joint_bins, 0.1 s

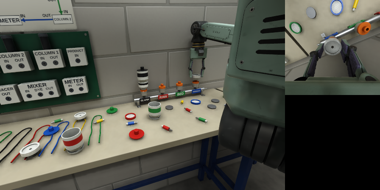R joints 62 107 -82 66 -78 103 -147, 768 -282 134, 0 0 -100, 45 90 0, 50. Torso joints 613. Base. Camera 109 229 316, 91 -24 -35, -28 -96 -7

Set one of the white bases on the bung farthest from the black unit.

129 127 128 130 128 127 129 97 128 128 128 128
